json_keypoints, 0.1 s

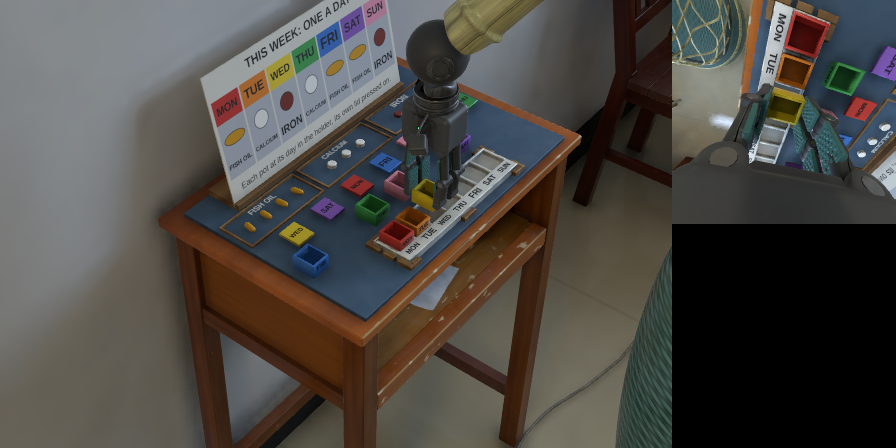R 595 -51 871, 0 0 -100, 100 6 0, 39. Camera -178 977 1929, 51 -55 -66, -74 -68 -1
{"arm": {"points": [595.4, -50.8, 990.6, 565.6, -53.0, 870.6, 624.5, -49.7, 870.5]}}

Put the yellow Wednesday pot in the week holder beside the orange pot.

{"arm": {"points": [595.5, -50.9, 986.5, 569.5, -52.9, 866.6, 620.8, -50.0, 866.4]}}
